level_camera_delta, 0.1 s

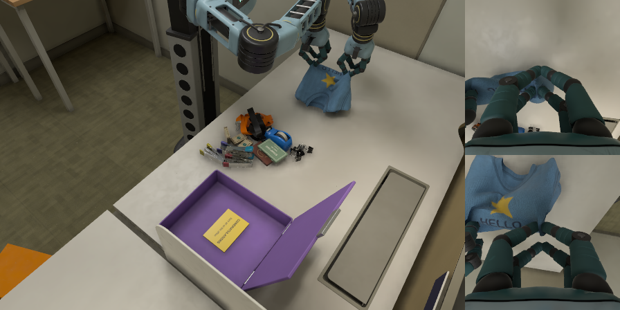R 282 665 986, 18 97 13, -86 10 49, 0, tips 19 -11 129, 19 6 128, -19 5 128, -19 -6 128. L 400 664 926, 11 98 18, 87 -1 -50, 0, tips 19 3 132, 19 -7 133, -19 -17 130, -19 0 131. Base. Camera 1563, 0 77 64, 100 0 0

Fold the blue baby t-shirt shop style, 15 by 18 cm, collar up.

R517518538500500500499t500513495i500483491m500485492r500516491 L518518537500500500500t500482489i500529481m500525488r500476484 B500500500
